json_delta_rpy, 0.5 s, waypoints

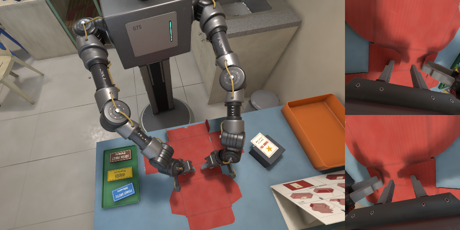R 640 -18 793, 5 43 -90, -10 -90 -43, 44. L 650 79 794, -4 -43 -90, -10 -89 44, 44. Base. Camera 810 -105 1717, -48 10 -87, 31 95 -6

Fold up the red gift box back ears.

{"right": {"position": {"x": -14.5, "y": -5.1, "z": 63.1}, "rotation": {"roll": -4.2, "pitch": 0.6, "yaw": -0.1}, "grip": 0.41}, "left": {"position": {"x": -12.2, "y": 9.0, "z": 64.4}, "rotation": {"roll": 4.3, "pitch": -0.3, "yaw": 0.1}, "grip": 0.41}, "base": {"forward": -0.1, "left": 0.0, "turn_left": 0.0}}
